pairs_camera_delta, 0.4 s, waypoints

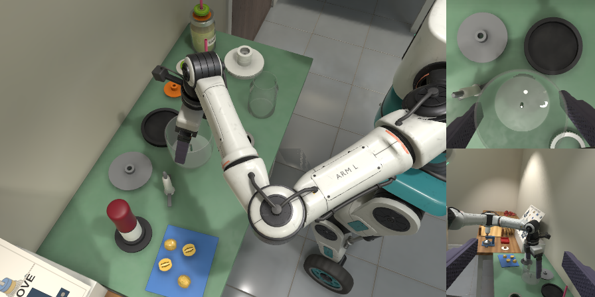R 290 -500 795, -57 76 -31, -82 -49 30, 128. L -88 -27 927, -19 47 86, 22 -84 50, 115. Base. Camera 897, 0 -51 -86

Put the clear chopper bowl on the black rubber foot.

R: position x=+0 y=+0 z=+0 rotation rx=+0.0 ry=-0.1 rz=+0.0 | L: position x=-59 y=-61 z=+37 rotation rx=+0.3 ry=+2.1 rz=+4.3 grip=-10 | base forward=+0 left=+0 turn_left=+0.0
